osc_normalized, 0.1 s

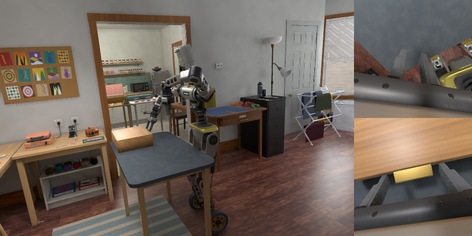R 390 -299 909, 46 2 -89, 4 -100 0, 95. L 326 145 1121, 0 0 -100, -68 -74 0, 26. Base. Camera 817 1611 1416, -35 -91 -21, -93 37 -7

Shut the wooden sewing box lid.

[-0.014, -0.001, 0.031, 0.000, 0.000, 0.000, -0.81, 0.000, 0.000, 0.000, 0.000, 0.000, 0.000, 0.54, 0.000, 0.000, 0.000]
